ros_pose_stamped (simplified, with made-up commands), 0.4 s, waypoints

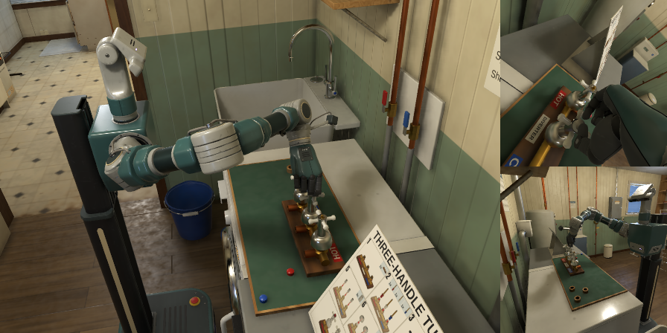R 545 -237 178, 0 1 -100, 7 -100 -1, 1, tips 17 36 106, 18 59 107, 6 44 74, -10 40 66, -22 39 60. Base. Camera 296 -1163 903, 8 83 -55, 99 -13 -6
pose: {position: {x: 0.5448, y: -0.2372, z: 0.1776}, orientation: {x: -0.999, y: -0.036, z: 0.001, w: 0.005}}
gripper: {position: 0.0006}
thumb: {thumb_x: 0.0173, thumb_y: 0.0357, thumb_z: 0.1058}
index: {index_x: 0.0184, index_y: 0.0590, index_z: 0.1070}
middle: {middle_x: 0.0064, middle_y: 0.0436, middle_z: 0.0743}
ring: {ring_x: -0.0100, ring_y: 0.0401, ring_z: 0.0663}
little: {little_x: -0.0216, little_y: 0.0386, little_z: 0.0597}
base: {forward: 0.0000, left: 0.0000, turn_left: 0.000}

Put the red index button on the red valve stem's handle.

pose: {position: {x: 0.5212, y: -0.2689, z: 0.2206}, orientation: {x: -0.996, y: -0.094, z: 0.004, w: 0.003}}
gripper: {position: 0.0179}
thumb: {thumb_x: 0.0173, thumb_y: 0.0236, thumb_z: 0.1065}
index: {index_x: 0.0169, index_y: 0.0693, index_z: 0.1077}
middle: {middle_x: 0.0063, middle_y: 0.0435, middle_z: 0.0738}
ring: {ring_x: -0.0101, ring_y: 0.0406, ring_z: 0.0662}
little: {little_x: -0.0213, little_y: 0.0386, little_z: 0.0597}
base: {forward: 0.0002, left: 0.0000, turn_left: 0.000}
